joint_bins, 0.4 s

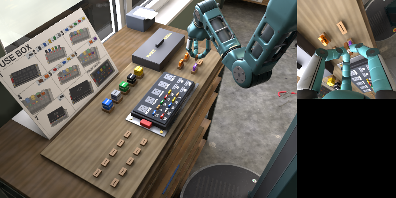R joints 45 5 109 -16 -77 -157, 329 -291 90, 0 0 -100, -35 94 0, 3, tips 0 -7 149, 14 8 152, -6 4 150. Torso joints 750. Base. Camera 192 638 756, 25 -66 -71, -94 -35 -1

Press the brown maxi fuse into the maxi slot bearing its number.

70 118 148 95 90 172 28 128 128 128 128 128 128 128 128 128 128 128 128 128
